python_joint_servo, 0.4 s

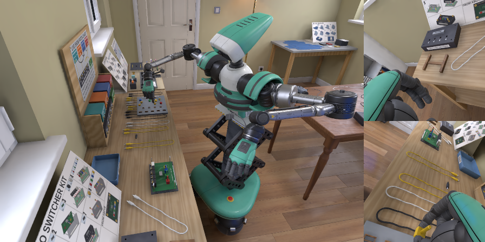R joints 79 101 -80 102 130 -67 -69, 378 -426 105, -11 6 -99, 49 87 0, 3, tips 15 34 124, 16 60 126, 7 45 62, -10 43 56, -22 42 51. L joints 68 112 -54 131 72 -61 54, 420 430 203, 1 0 -100, -92 -39 -1, 22, tips 15 -28 124, 24 -65 125, 7 -65 125, -10 -40 66, -21 -39 59. Torso joints 190. Base. Camera 882 843 805, -42 -73 -54, -87 50 1
right.servo_j([1.381, 1.767, -1.405, 1.784, 2.263, -1.174, -1.203])
right.gripper.move(0.003)
right.move_thumb(0.015, 0.034, 0.124)
right.move_index(0.016, 0.060, 0.126)
right.move_middle(0.007, 0.045, 0.062)
right.move_ring(-0.010, 0.043, 0.056)
right.move_little(-0.022, 0.042, 0.051)
left.servo_j([1.188, 1.951, -0.947, 2.285, 1.260, -1.062, 0.951])
left.gripper.move(0.022)
left.move_thumb(0.015, -0.028, 0.124)
left.move_index(0.024, -0.065, 0.125)
left.move_middle(0.007, -0.065, 0.125)
left.move_ring(-0.010, -0.040, 0.066)
left.move_little(-0.021, -0.039, 0.059)
torso.move(0.190)
base.move(0.000, 0.000, 0.000)

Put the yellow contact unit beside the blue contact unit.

right.servo_j([1.333, 1.669, -1.333, 2.001, 2.003, -0.874, -0.616])
right.gripper.move(0.000)
right.move_thumb(0.016, 0.048, 0.120)
right.move_index(0.018, 0.045, 0.120)
right.move_ring(-0.010, 0.042, 0.056)
left.servo_j([1.188, 1.950, -0.947, 2.284, 1.261, -1.061, 0.950])
